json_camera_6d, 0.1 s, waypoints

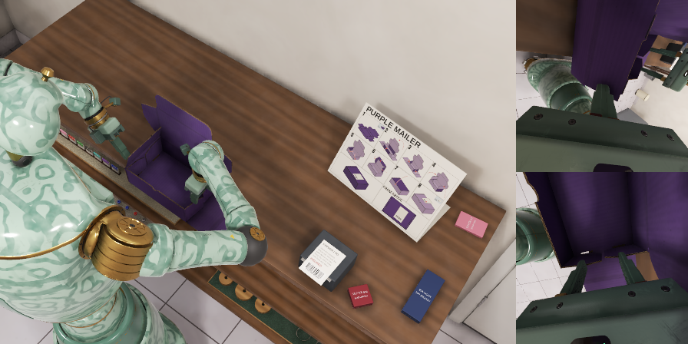R -164 58 1659, -14 46 88, 58 -68 45, 58. L -388 -52 1666, 49 74 46, 65 4 -76, 0. Base. Camera 1493, 2 -56 -83
{"right": {"position": [-0.164, 0.058, 1.659], "rotation": [-0.801, -0.573, 0.174, 0.582, -0.677, 0.451], "gripper": 0.058}, "left": {"position": [-0.388, -0.052, 1.666], "rotation": [0.580, -0.668, 0.466, 0.653, 0.040, -0.756], "gripper": 0.000}, "base": [0.000, 0.000, 0.000]}

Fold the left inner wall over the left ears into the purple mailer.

{"right": {"position": [-0.163, 0.063, 1.666], "rotation": [-0.801, -0.572, 0.179, 0.583, -0.675, 0.453], "gripper": 0.059}, "left": {"position": [-0.382, -0.049, 1.664], "rotation": [0.579, -0.666, 0.470, 0.655, 0.038, -0.755], "gripper": 0.000}, "base": [0.000, 0.000, 0.000]}
